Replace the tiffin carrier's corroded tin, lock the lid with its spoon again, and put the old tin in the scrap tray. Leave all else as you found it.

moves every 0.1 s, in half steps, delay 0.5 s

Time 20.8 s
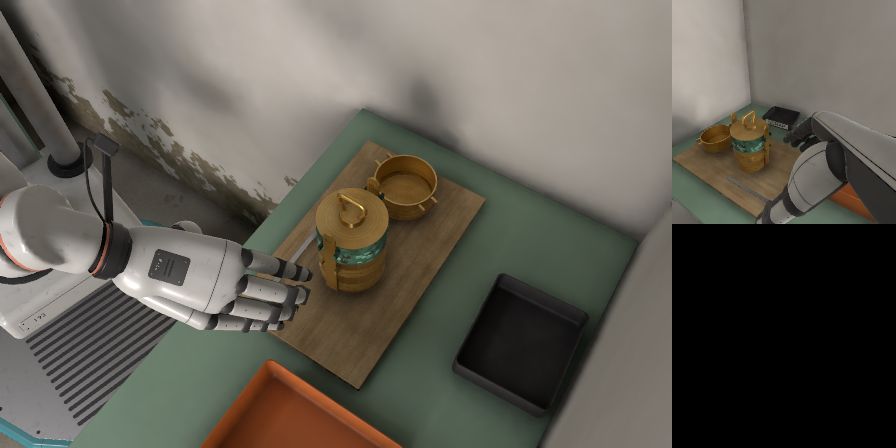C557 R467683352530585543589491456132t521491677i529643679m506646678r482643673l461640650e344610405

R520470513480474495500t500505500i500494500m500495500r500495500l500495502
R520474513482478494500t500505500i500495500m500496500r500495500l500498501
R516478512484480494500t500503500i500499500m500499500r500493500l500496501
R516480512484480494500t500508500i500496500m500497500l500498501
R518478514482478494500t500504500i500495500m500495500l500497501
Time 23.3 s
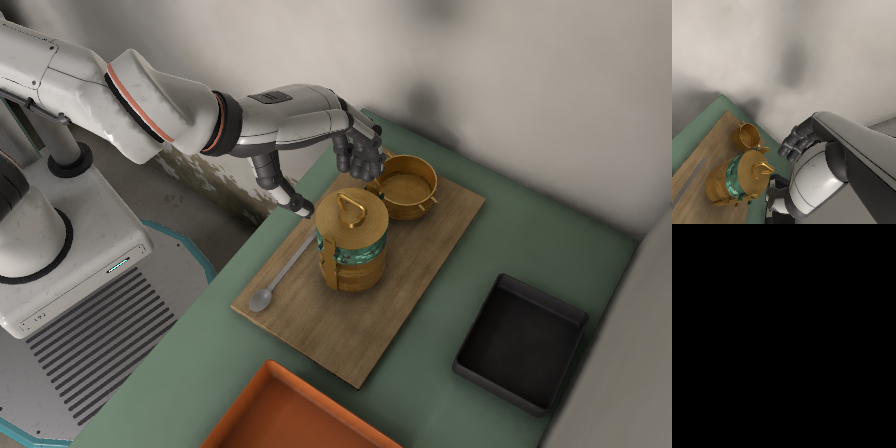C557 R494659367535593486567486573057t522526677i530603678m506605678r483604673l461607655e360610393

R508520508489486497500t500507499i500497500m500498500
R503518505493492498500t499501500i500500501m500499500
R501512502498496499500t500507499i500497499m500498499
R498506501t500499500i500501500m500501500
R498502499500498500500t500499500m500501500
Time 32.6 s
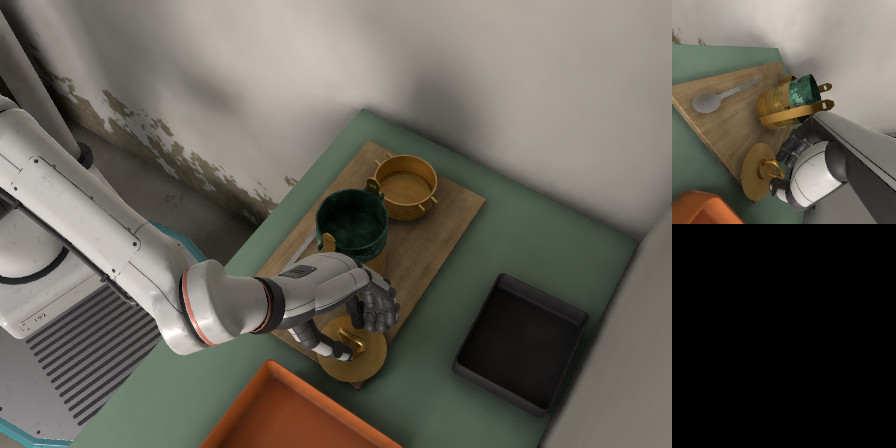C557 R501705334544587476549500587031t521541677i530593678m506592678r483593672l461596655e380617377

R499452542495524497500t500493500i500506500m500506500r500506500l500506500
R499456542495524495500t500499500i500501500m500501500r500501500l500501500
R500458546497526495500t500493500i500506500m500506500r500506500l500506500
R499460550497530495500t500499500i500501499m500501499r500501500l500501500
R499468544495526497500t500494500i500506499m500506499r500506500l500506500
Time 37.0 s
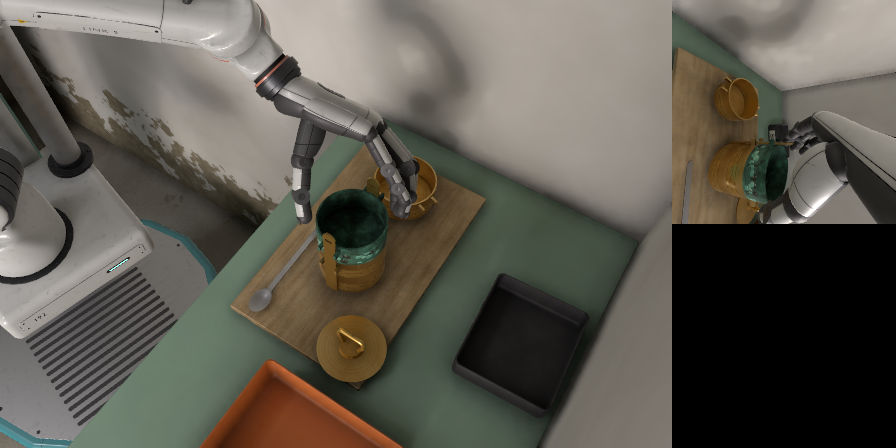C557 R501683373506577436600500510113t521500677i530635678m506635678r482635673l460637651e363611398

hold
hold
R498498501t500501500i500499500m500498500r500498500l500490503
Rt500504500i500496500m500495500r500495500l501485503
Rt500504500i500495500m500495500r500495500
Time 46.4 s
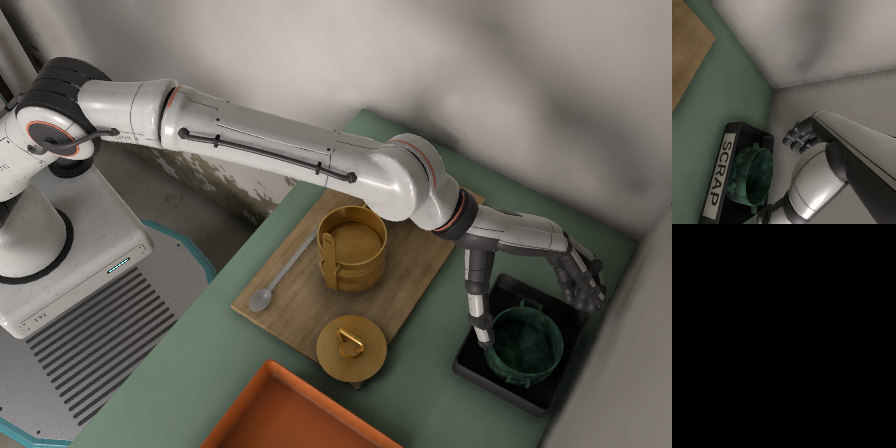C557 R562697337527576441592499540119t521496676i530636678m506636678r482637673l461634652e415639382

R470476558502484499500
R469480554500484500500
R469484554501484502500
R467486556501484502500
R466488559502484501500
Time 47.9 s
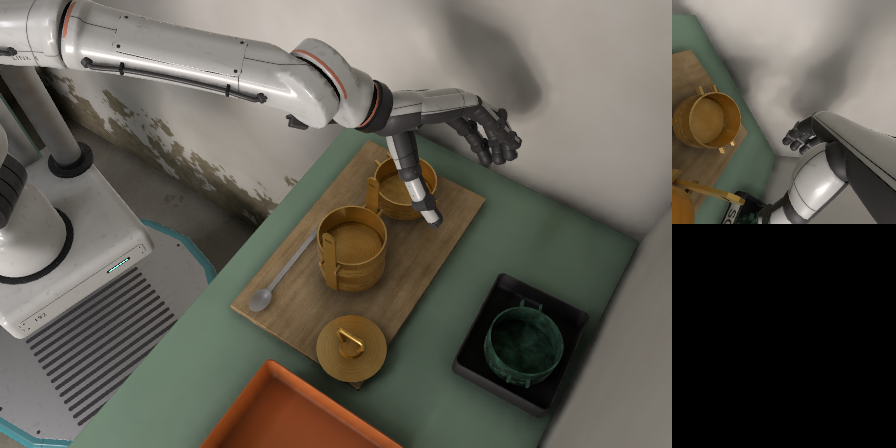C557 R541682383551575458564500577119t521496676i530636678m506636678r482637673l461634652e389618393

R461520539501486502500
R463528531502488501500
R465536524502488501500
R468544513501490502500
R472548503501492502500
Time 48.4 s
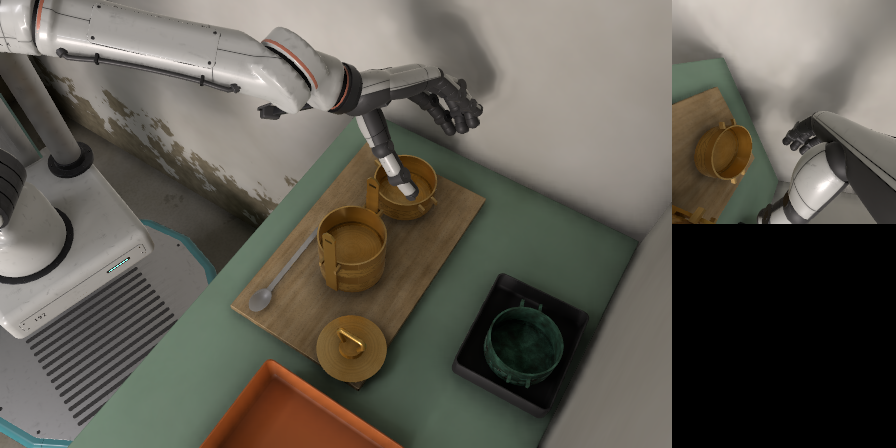C557 R531684398556576466552500585119t521496676i530636678m506636678r482637673l461634652e380615396

R479538497
R486524495
R493512496
R495506497501498502500
hold
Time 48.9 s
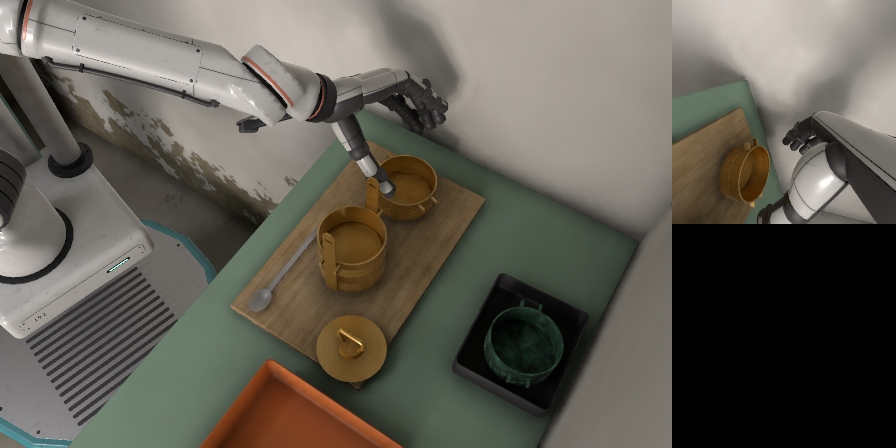C557 R522694405559576473542500591119t521496676i530636678m506636678r482637673l461634652e375613396

R498498499500500500500
hold
hold
hold
hold
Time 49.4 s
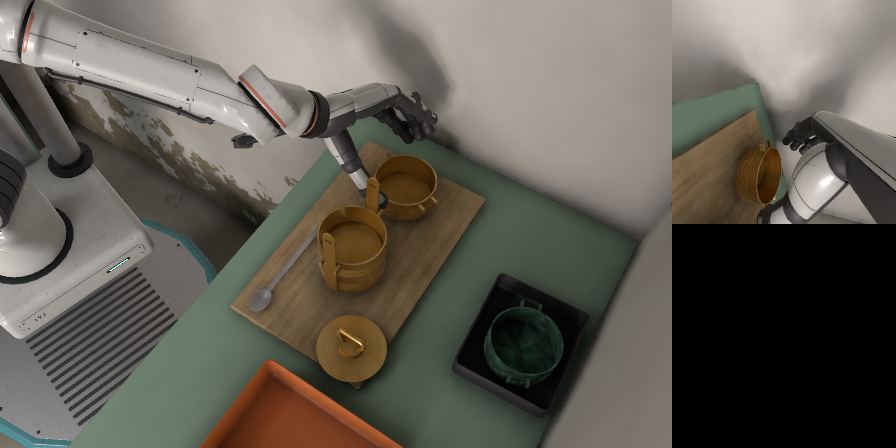C557 R520699405559577474540500592119t521496676i530636678m506636678r482637673l461634652e375613396

hold
R499500498
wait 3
R503512497
R507528496500502500500t500502500i500499500r500498500l499502499
R511538495i500498500m500498500
R509538496t500503500i500497500m500497500r500497500l499501499
R505530495499500498500t500505501m500498500
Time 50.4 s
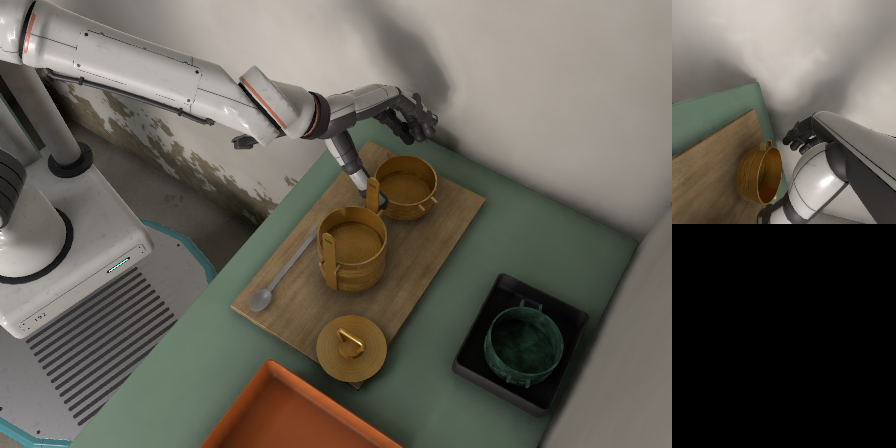C557 R520700404559577474541500591119t521496676i530636678m506636678r482637673l461634652e375613396

R501520498t500501500m500499500
R499508498
R499504498
hold
hold
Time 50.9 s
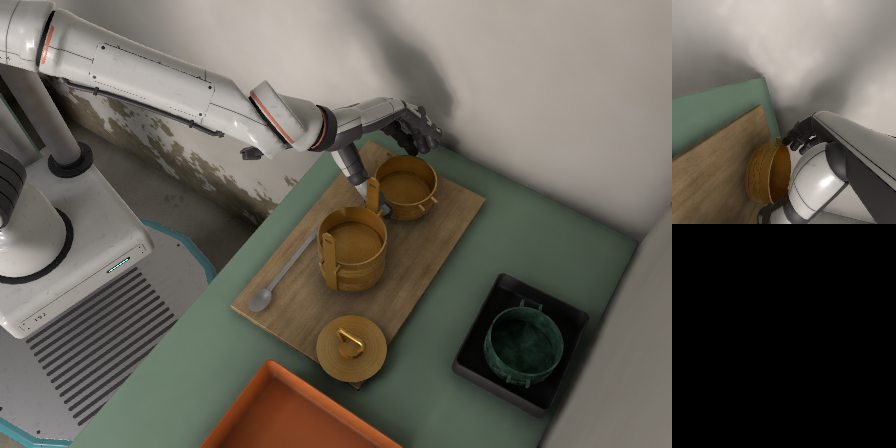C557 R522707403558577473541500591115t522498676i530634678m506635678r483635673l461632653e380614395

R498498501t500504500i500496500m500497500r500497500l499496501
Rt500507500i500494500m500495500r500495500l499494501
Ri500494500m500495500r500495500l499495501
Rt500506500i500494500m500495500r500495500l499501499
Rt500506500i500494500m500495500r500495500l499504498
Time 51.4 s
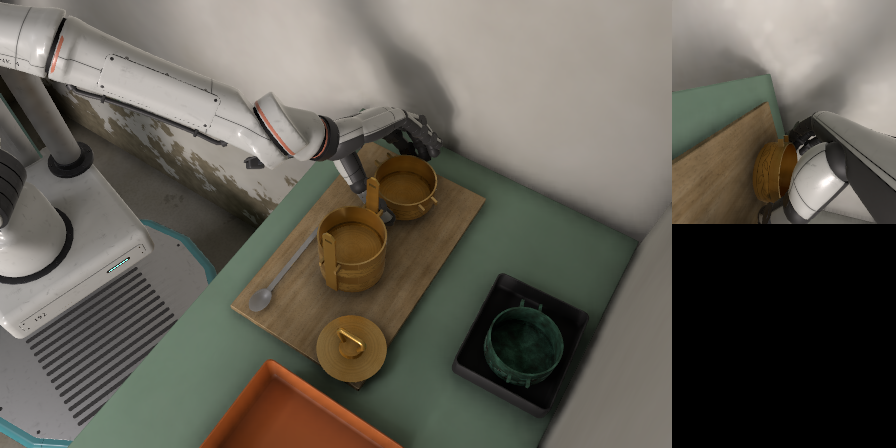C557 R523711403559576473541500591113t522499676i530633678m506634678r483634673l462630654e381615395

Rt500501500i500499500m500495500r500495500l499505498
Rt500503500i500498500m499500500r500494500l499510497
Rt500510501i500494501m500499500
Rt500518501i500491501m500497500l499508498
Rt501522500i500488501m500495500
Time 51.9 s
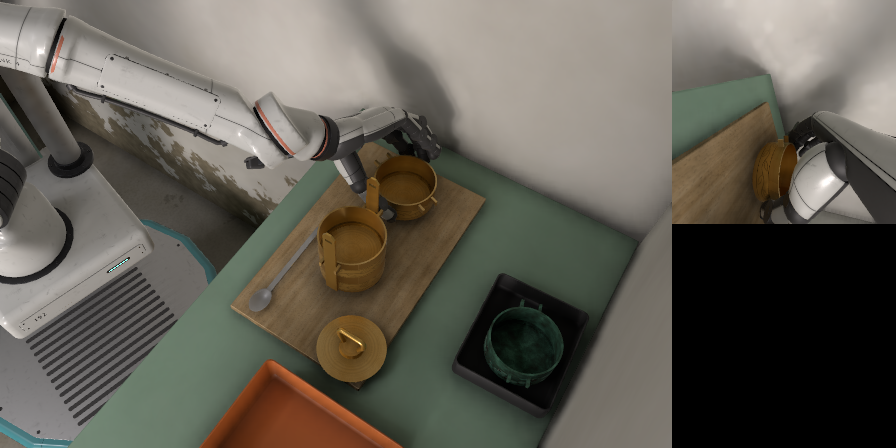C557 R523711403559576473541500591100t522506676i530627678m506628678r483628672l462619657e381615395

Ri500488500
Ri500487500
Rm500494499l500499500
hold
hold
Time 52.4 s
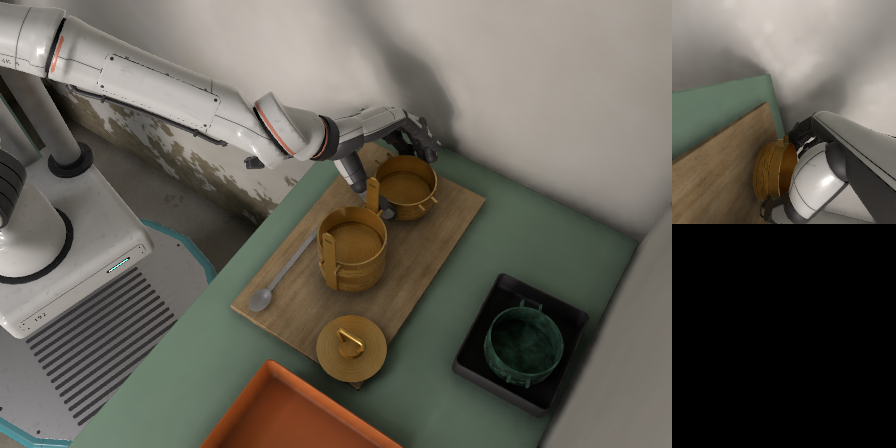C557 R523710403559576473541500591098t521508677i530627678m506627678r483621672l461626655e381615395

R496480499500502500500m500494500l500498500
R496460499
R495430497499504498500
R493412496500508500500
R490396494500512500500t500519499i499487500l500499500
R487394491500514500500
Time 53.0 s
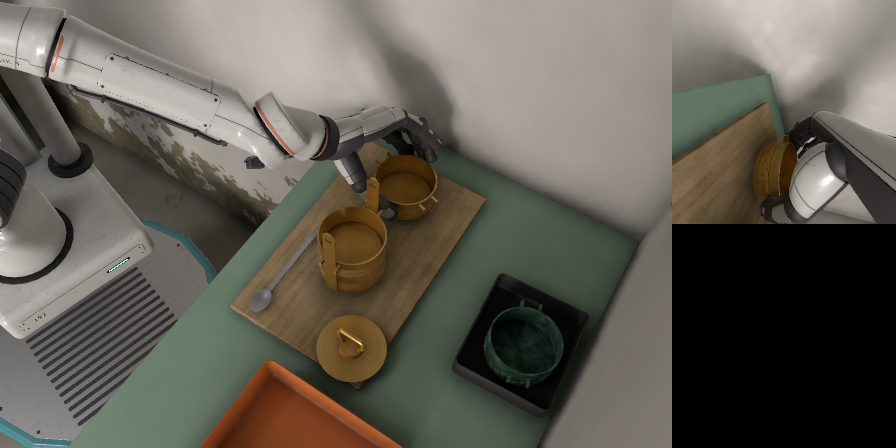C557 R523710403559577473542500591097t522508677i530627678m506627678r483621672l461626655e381615395

R485398490500516500500
R482404488500518500500
R482422488500520500500
R482434488499520498500
R479440485500524500500
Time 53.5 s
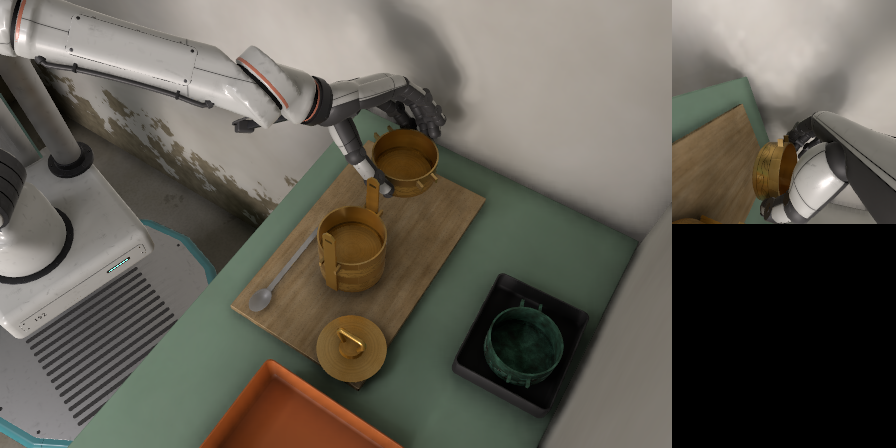C557 R521690402557576469548500588097t522508677i530627678m506627678r483621672l461624655e373613396

R475438482500530500500
R474442480499532498500
R476456481500528500500
R479466483498526501500
R479472483498528501500t499519499m501494499
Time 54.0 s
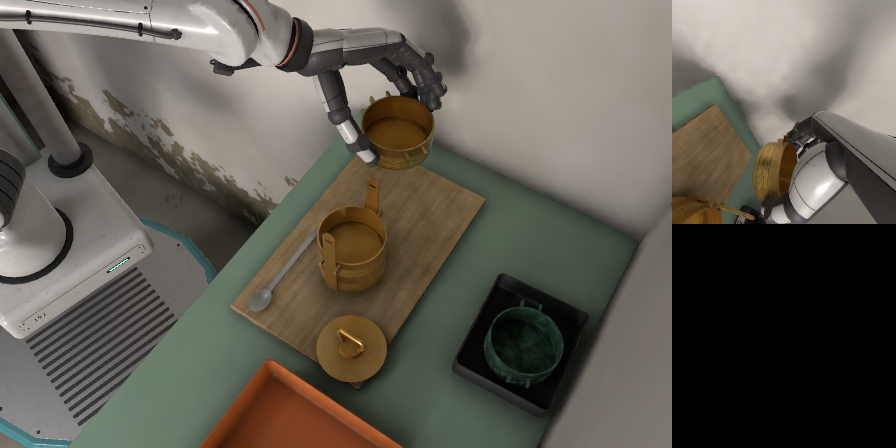C557 R517668398550577460563500578097t522508677i530627678m506627678r483621672l461623655e364611397

R475476482500530500500
R473480478500532500500
R476484479498530499500
R481490482498526501500
R479496483498526501500
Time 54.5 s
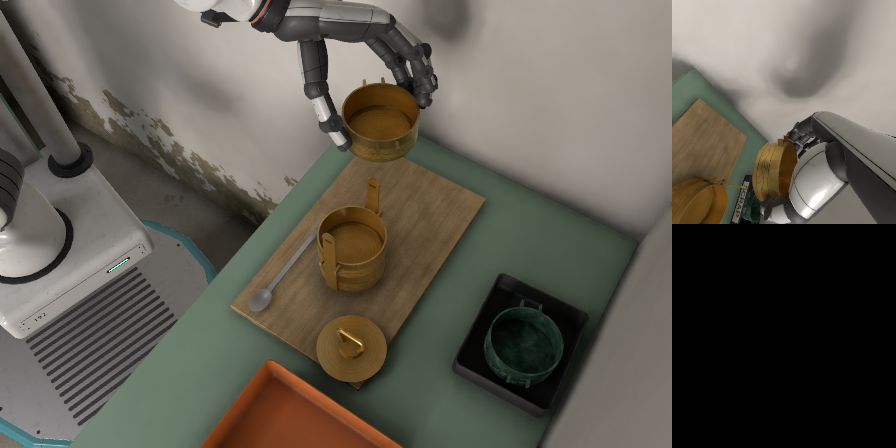C557 R510656392537577448582500558097t522508677i530627678m506627678r483621672l461623655e359610398

R476502479498528501500
R475508478498530501500
R478512479499528502500
R479520483499526502500
R479526483498526501500
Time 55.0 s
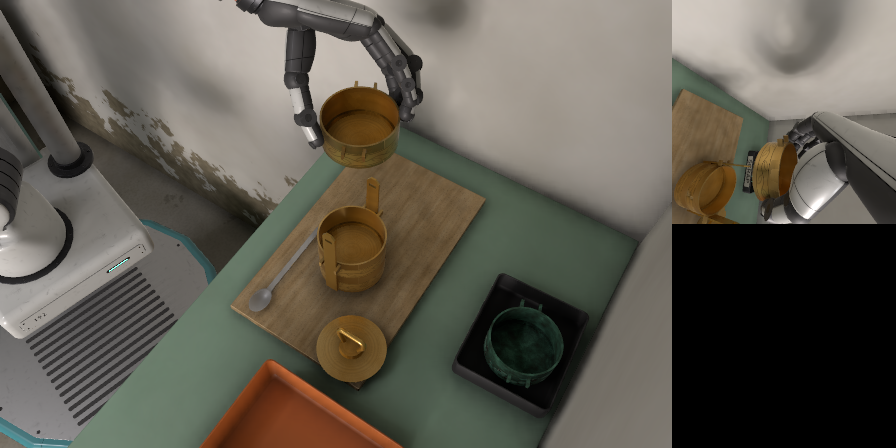C557 R503652386522577440594499533097t522508676i530627678m506627678r483621672l461623655e357610398

R481540482500524500500
R483548484501520502500
R487542489499516502500
R492526494
R495512497500504500500
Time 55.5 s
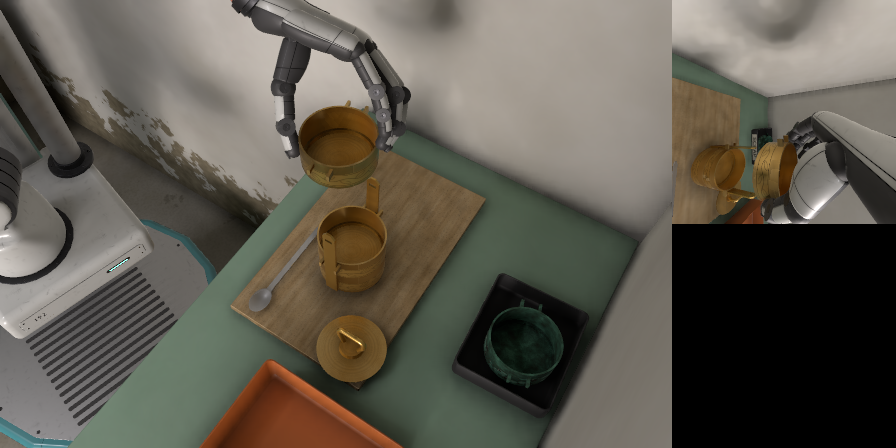C557 R497655380505576436600499507097t521508676i530626678m506627678r483621672l461623655e359610398

R495504497
hold
hold
R498498501
hold
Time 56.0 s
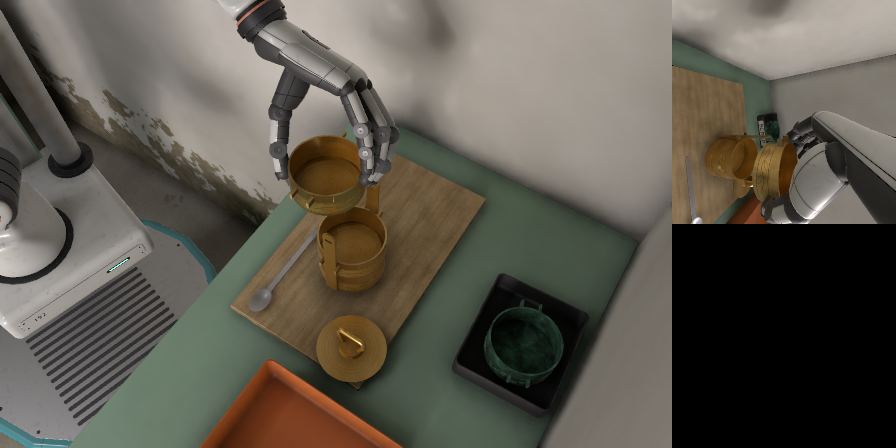C557 R493666377495576436600500492097t521508676i530626678m506627678r483621672l461623655e361610399

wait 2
R506508492
R517518485502500501500
R523526484
R525526483
R522526482
R522528482499500498500
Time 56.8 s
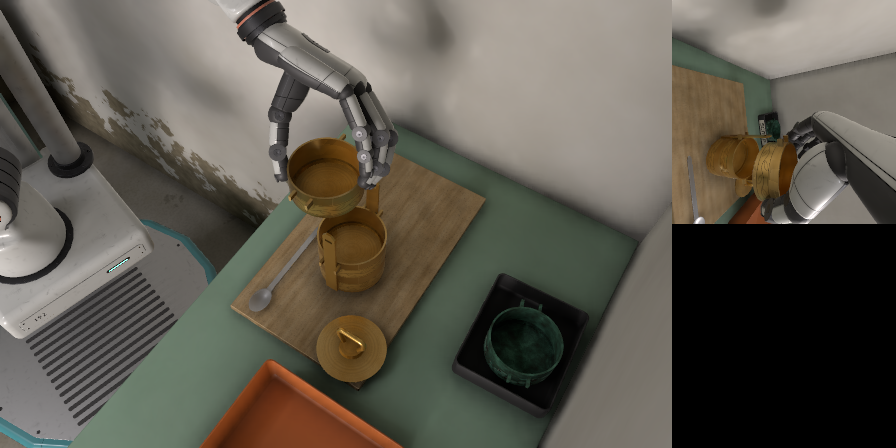C557 R493666377495577436600500491097t521508676i530626678m506627678r483621672l461623655e361610399

R515532488t501520500m500495500
R507536494
R501542498
R498546501
R498538501
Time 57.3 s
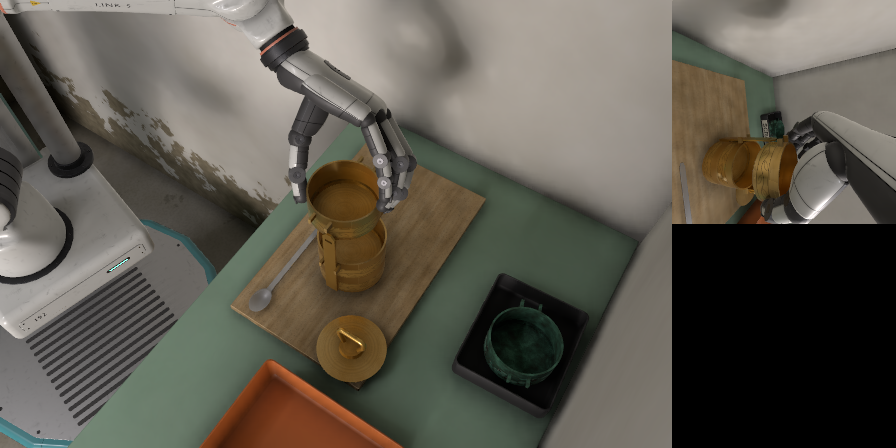C557 R500674372494577437600501491097t521508676i530626678m506627678r483621672l461623655e367611399

R498524501
R498510499
R498506499t500515500i499490500m500496500
Rt500505500i500497500m500499500
Rt500499500i500501500m500501500r500501500
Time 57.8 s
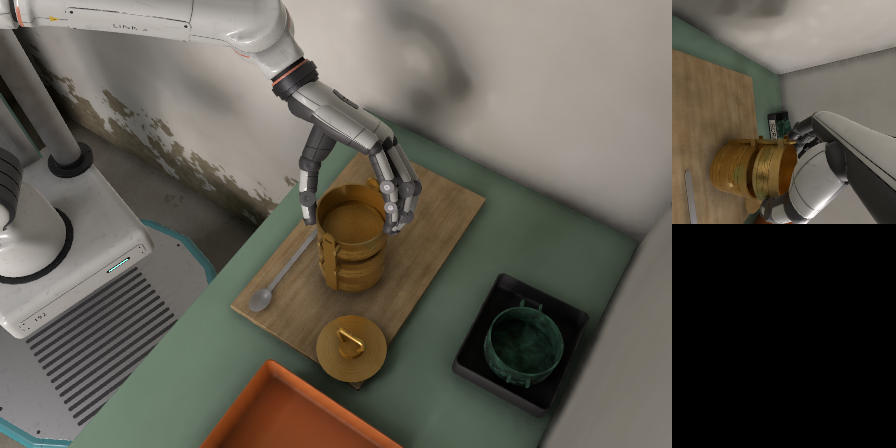C557 R502686371494577437600500491097t522508677i530627678m506627678r483621672l461623655e371612400

R498502499t501499500i500501500m500501500r500502500l500502500
Rt501498500i500502500m500502500r500503500l500501500
Rt501498500i500502500m500503500r500503500l500503500
Rt500493500i500505500m500506500r500507500l501503500
Ri500505500r500510500l500507498
R498498501i500503500m500502500r500509500l500508497
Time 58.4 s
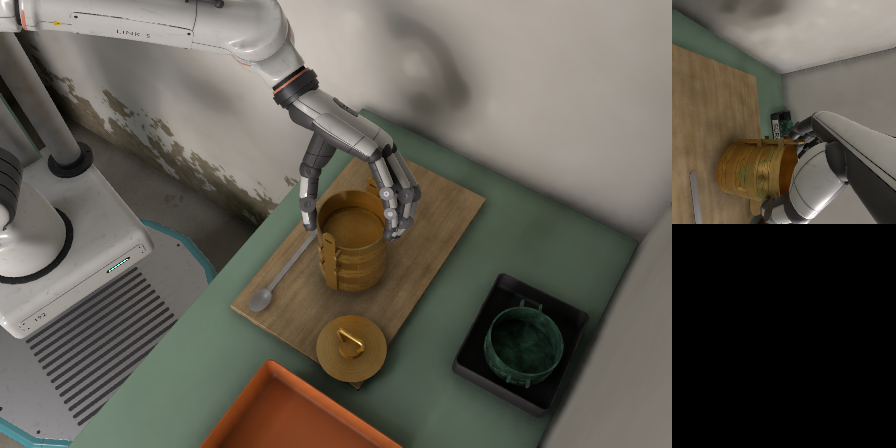C557 R502689371494577436600500491100t521507677i530628678m506628678r483622672l461623655e372612400

Rl499508497
hold
hold
R498480499
R498462499t500503500i500497500m500497500r500497500l500498501
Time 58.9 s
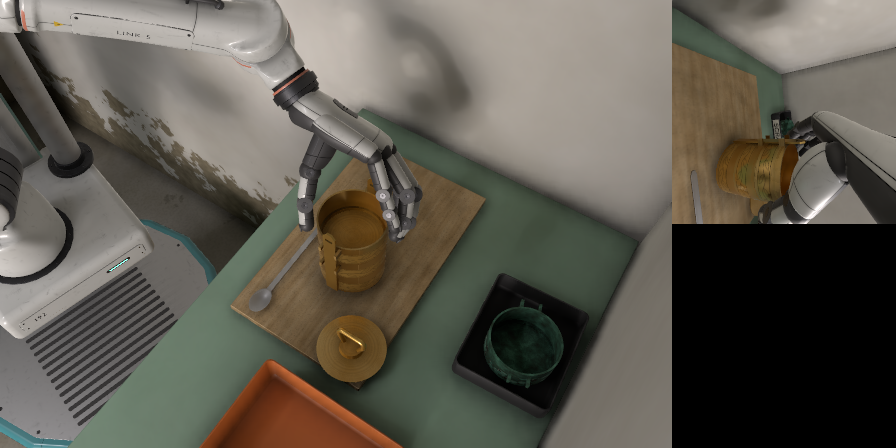C557 R502689371494577437600500491113t522500677i530634678m506634678r483632673l462629654e372612400

R497448495502496499500m500499500
R495448489502490501500t500509501i500495501m500498500r500494500l500495502
R494442477502480501500t499504500i500496500m500496500l500497501
R491446467504472501500t500503500m500499500r500495500l500495502
R493462465504472501500t500507500i500495500m500497500
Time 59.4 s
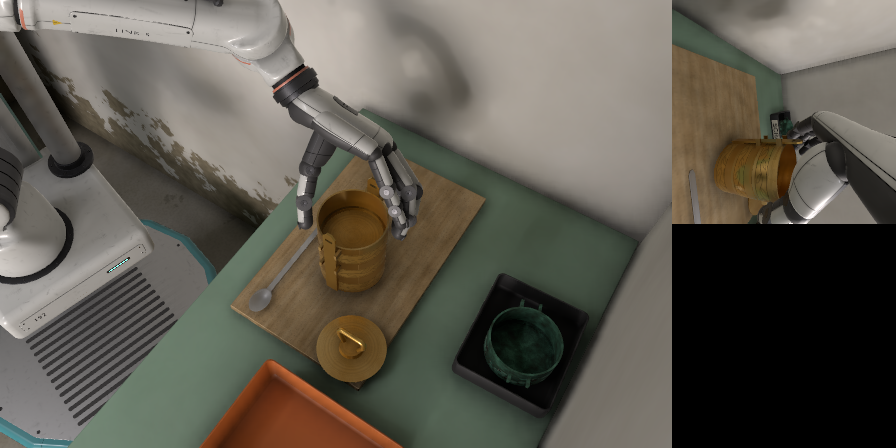C557 R502686371495577436600500491113t522499677i530634678m506634678r483634673l461636652e371612400

R494482469504474501500t500502500i500497500m500496500r500496500l500495502
R494494470504474501500t500503500i500495500m500495500r500496500
R492496469504474501500t500502500i500496500m500495500r500495500l500496500
R491502465504472501500i500495500m500495500r500495500
R492504463504472501500t500503500i500495500m500495500r500496500l500497499
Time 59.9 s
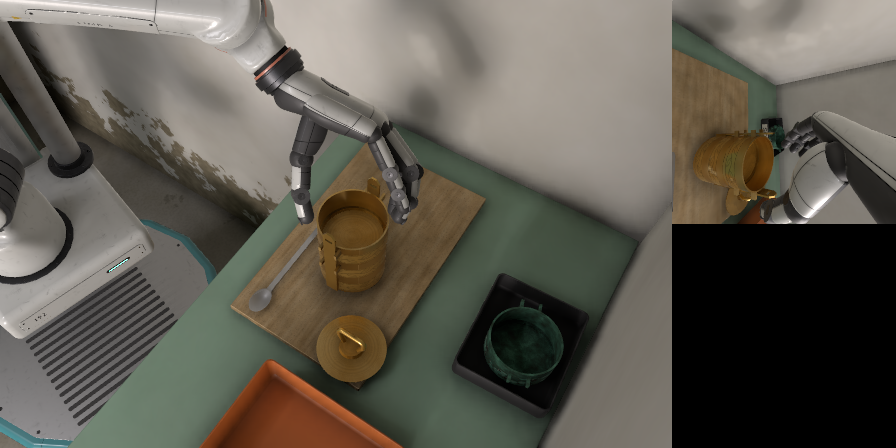C557 R501673366504579438600501509102t521506677i530627678m506630678r483627673l461630654e364611398

R493506465505472503500t500503500i500495500m500495500r500495500l500496500
R494510469505474503500t500503500i500496500m500495500l500496500
R494514469504476501500t500503500i500495500m500495500r500495500l500495500
R493516467504474501500t500504500i500495500m500495500r500496500l500496500
R492522463505470503500t500508500i500495500m500495500r500495500l500495500
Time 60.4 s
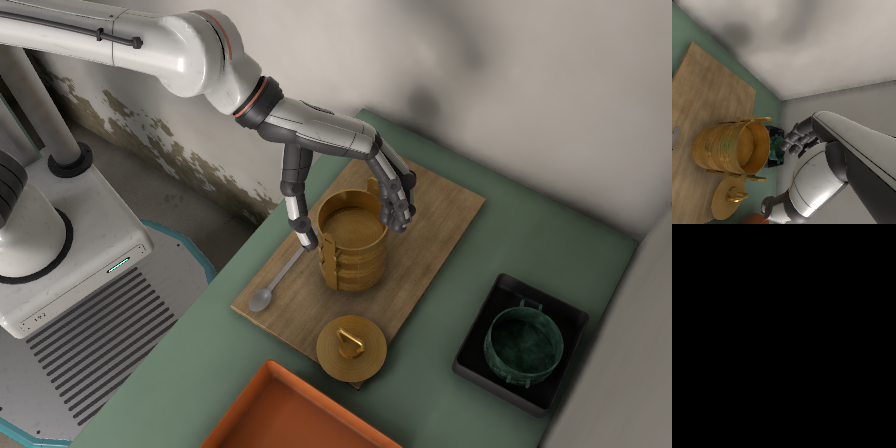C557 R501672359517581443595502532090t522511677i530621678m506624678r483621673l461623655e358610396

R493528458505466503500t500504500i500495500m500495500r500495500l500496500
R496528462505470503500t500507500i500495500m500495500r500495500l500494500
R496524468505474503500i500495500m500495500r500495500
R496532470503474503500i500495500m500495500r500495500l500495500
R495544466502472501500t500505500i500496500m500495500r500495500l500496500
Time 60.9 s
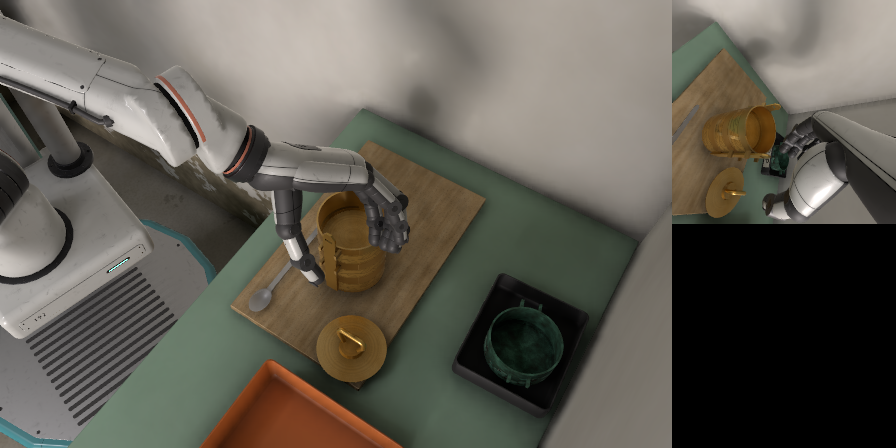C557 R500676349530583453582502557077t522516677i530613678m506615678r483614673l461617655e359610395

R495556466505474503500i500495500m500495500r500495500l500495500
R494560470505478503500t500505500i500496500m500495500r499496500l500496500
R496550478502484501500t499505500i500495500m500495500r499495500l500495500
R496532486500490500500t499505500m500495500
R497516495t500505500r500498500
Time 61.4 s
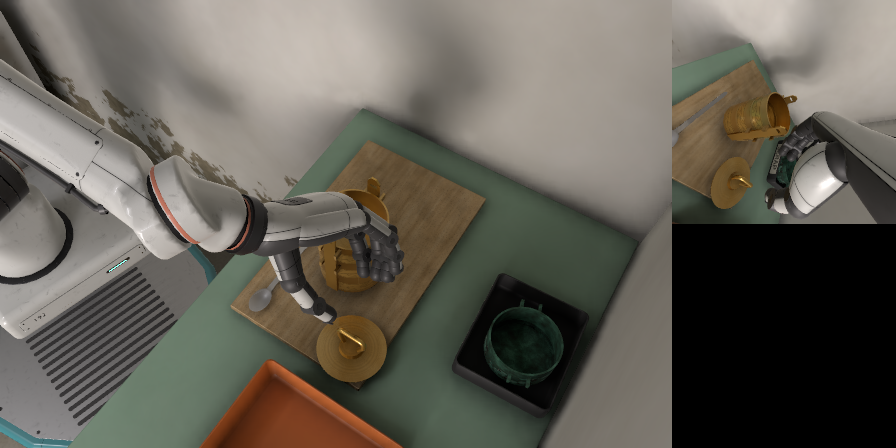C557 R500684341540585467562501578061t522524677i530605678m506607678r483606673l461609655e368612388

R496508499501498502500t500505499i500498500
Rt501510498i500495499m500497499
Rt500501500i501500500m499500500
Ri500501500
hold
